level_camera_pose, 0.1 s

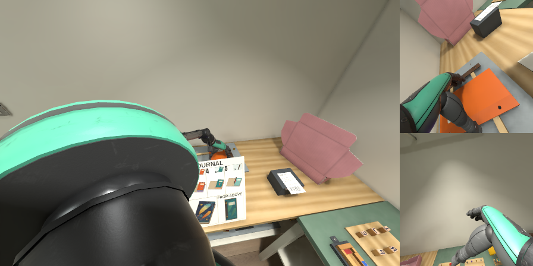R 546 -27 -248, 34 60 73, 94 -24 -24, 96, tips 15 -12 123, 21 106 124, 4 106 125, -13 107 122, -28 104 102. L 124 654 585, 1 100 1, -99 1 -17, 96, tips 15 16 121, 21 -110 122, 4 -110 124, -12 -111 119, -28 -108 100. Base. Head 58 38. Camera 694, 0 62 79, 100 0 0
R637493188534560573594476476096t500500500i500500500m500500500r500500500l500500500 L531663396501600501401501483096t500500500i500500500m500500500r500500500l500500500 B500500500 E500500

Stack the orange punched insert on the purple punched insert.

L531665396501600501401501484096 E499500
